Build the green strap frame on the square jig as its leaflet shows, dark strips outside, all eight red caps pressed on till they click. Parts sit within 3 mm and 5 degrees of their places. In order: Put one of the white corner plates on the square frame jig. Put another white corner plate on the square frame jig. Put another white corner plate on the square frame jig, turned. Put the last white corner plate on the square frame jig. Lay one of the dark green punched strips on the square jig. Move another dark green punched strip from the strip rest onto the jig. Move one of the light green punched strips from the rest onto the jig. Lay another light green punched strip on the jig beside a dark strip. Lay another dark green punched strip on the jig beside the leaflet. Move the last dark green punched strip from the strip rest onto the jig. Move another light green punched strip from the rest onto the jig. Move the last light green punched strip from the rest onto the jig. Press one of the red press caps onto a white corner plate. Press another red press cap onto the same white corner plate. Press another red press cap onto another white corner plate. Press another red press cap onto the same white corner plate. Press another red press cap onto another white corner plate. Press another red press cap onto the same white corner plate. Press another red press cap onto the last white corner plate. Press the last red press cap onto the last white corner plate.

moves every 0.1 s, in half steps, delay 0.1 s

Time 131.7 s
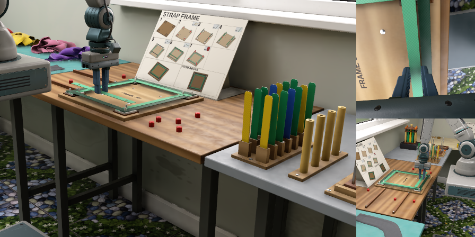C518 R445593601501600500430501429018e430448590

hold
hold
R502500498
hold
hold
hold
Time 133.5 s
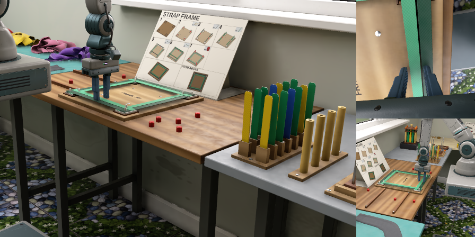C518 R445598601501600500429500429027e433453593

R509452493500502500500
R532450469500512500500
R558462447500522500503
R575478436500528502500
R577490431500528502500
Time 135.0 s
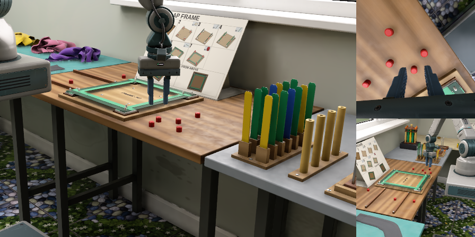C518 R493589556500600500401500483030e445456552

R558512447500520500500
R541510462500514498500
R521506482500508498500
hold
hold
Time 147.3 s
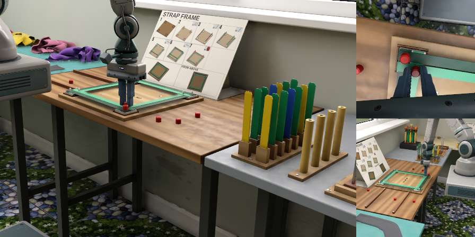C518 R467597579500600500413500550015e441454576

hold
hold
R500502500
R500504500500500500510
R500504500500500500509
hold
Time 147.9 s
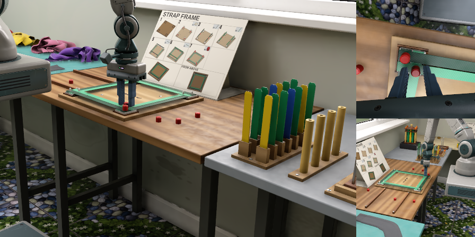C518 R467597579500600500413500550025e441454576

hold
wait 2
R506474498
R517452491
R546452474
R575470458500500500506
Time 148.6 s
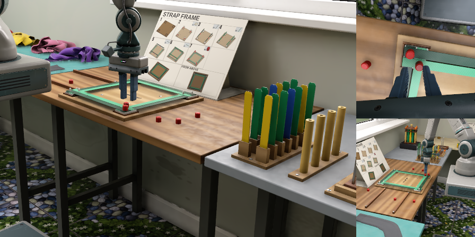C518 R469590578501600500413500549024e438450574

R588488449
R584504449e534528471
R567516460
R548522472
R525514486
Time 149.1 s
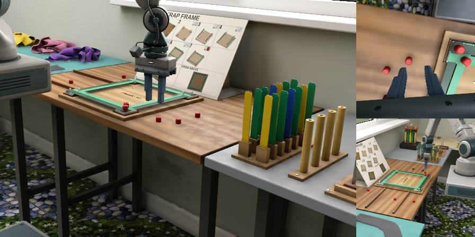C518 R490590566500600500413500549030e444455566

hold
R500500500
hold
hold
hold
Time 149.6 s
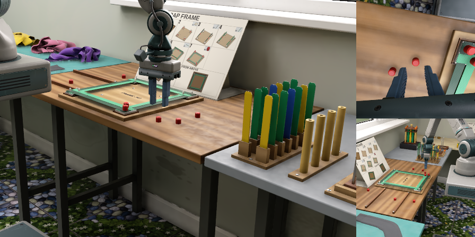C518 R492591564500600500413500550030e446457565

R500518502
R500536500
R500546500
R498542500
R498532500
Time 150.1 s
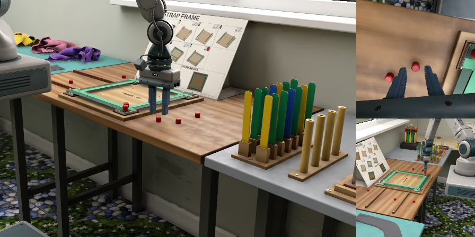C518 R492599565500600500413500549030e450461565

R500520500
R500510500
hold
R500500500
R500500500500500500470
hold
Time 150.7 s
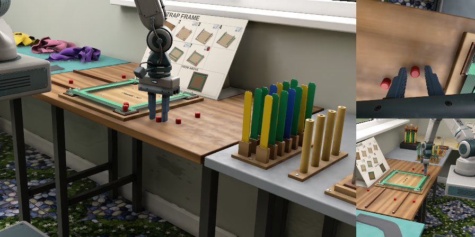C518 R491603565500600500413500549030e452465565

hold
hold
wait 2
R500472500
R498446504
R492430527
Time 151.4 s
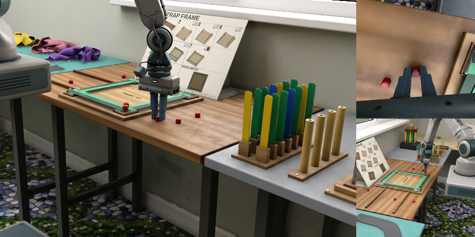C518 R492601565500600500413500549015e451463565

R485432555
R481450582
R474474596
R472492603
R473498605
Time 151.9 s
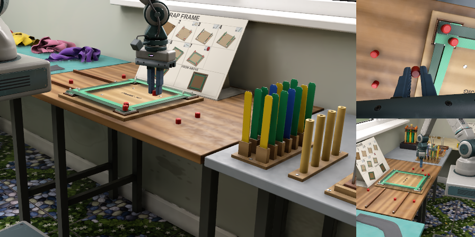C518 R487586581500600500413501549015e441453575

R473500605
R473500605
R473500605
R471502605
R471502605
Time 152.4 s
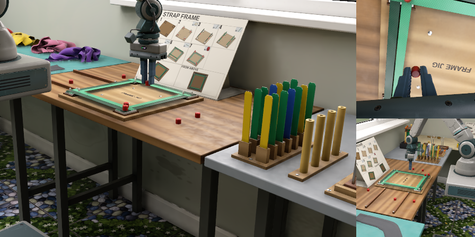C518 R480586609500600500413501550015e435454592

R473502605
R473502605
R473502605
R473502605
R473502605
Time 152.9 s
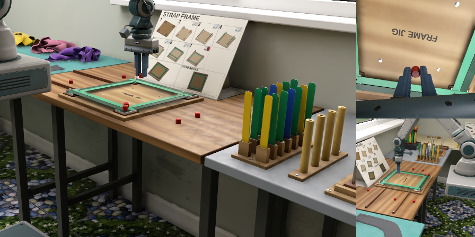C518 R473587638500600500413500550015e429458608

R472504601
R476504594
R480504578502498500500e479526542
R485504557
R493502531
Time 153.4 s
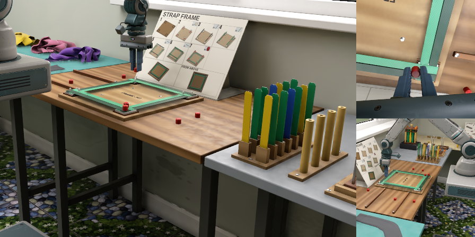C518 R466588664500600500413500549015e422465622

hold
hold
hold
R500518500
R500536500
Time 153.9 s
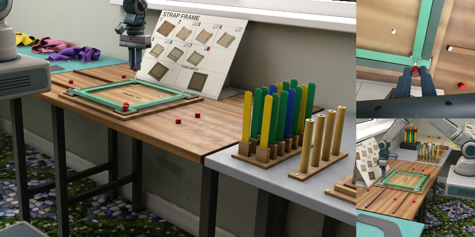C518 R466588668500600501413500549015e422466624

R500536500
R500524500
R500516500
R500516500
R502516500
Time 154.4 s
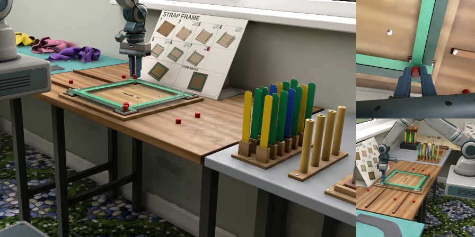C518 R465595668500600501413500549015e424471626

R500512500
R500510500
hold
R500508500
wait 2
R500502500
R500496500
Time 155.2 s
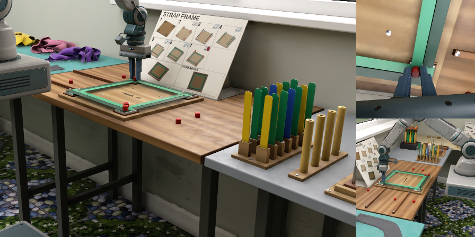C518 R466597668501600501413500549015e424472626

R500494500
hold
hold
hold
R500502500
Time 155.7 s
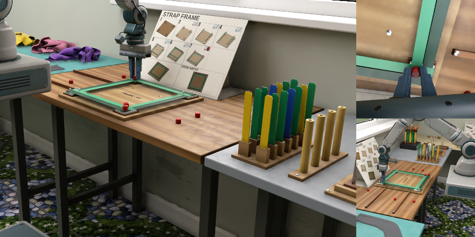C518 R466596668500600501413500549015e424472626

R500504500500502500510
R500504500500502500509
R500502500500500500500
hold
hold
hold
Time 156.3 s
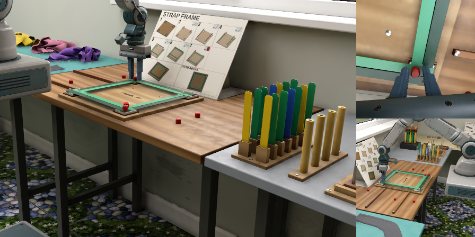C518 R466597668500600501413500549024e424472626

R498478504
R493456513
R481454540
R470466569500500500506
R461482586
